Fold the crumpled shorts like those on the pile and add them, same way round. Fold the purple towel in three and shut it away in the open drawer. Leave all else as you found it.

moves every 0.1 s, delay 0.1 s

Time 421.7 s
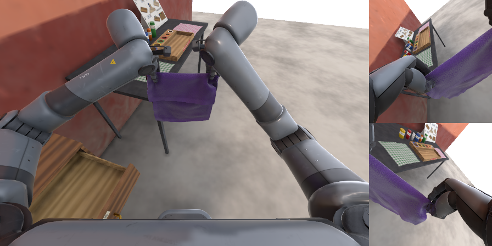C553 R524579365500600499501501600001t515542621i525559624m506561624r487555621e576589296 L470583365499600500499500400000t518457622i525440625m506442624r487446621e399571295 E500553

Lr500501500 B500500579
B500500581
B500500583
B500500585
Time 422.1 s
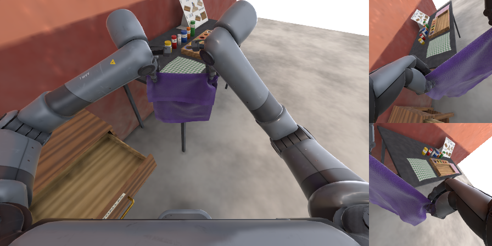C553 R524579365500600499501501600001t516543621i525559624m506561624r487555621e576589297 L470583365500600500499500400000t517457622i525440625m506442624r487447621e399571295 E500553

L499499499 B500500586
B500500587
B500500586
B500500586
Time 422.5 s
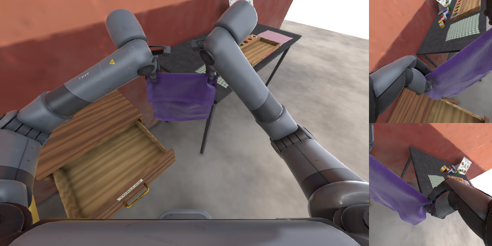C553 R524579365500600499501501600001t516543621i525559624m506561624r487555621e576589297 L469583365500600500499500400000t517457622i525440625m506442624r487447621e399571295 E500553

B500500584
B500500582
B500500579
B500500576
